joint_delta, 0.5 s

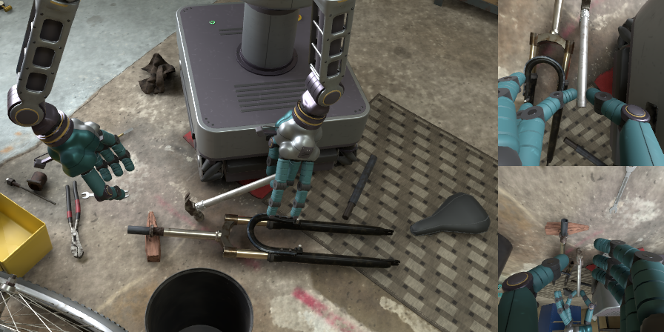R joints 43 101 -38 50 59 52 95, 411 -510 225, -2 46 -89, -100 0 2, 50, tips 0 -41 232, 37 38 234, 0 38 234, -37 37 234. L joints -20 117 -24 78 129 23 -101, 427 -66 184, 0 -27 -96, -100 0 0, 15, tips 0 24 231, 37 -125 232, 0 -19 234, -37 -125 232. Torso joints 16. Camera 1372 -421 1402, -62 18 -76, 20 98 7

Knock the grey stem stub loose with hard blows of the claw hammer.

R414523519570518445526494t500504500i500498500m500497500r500496500 L499501501498501498501485t500481492i500500500m500527488r500500500
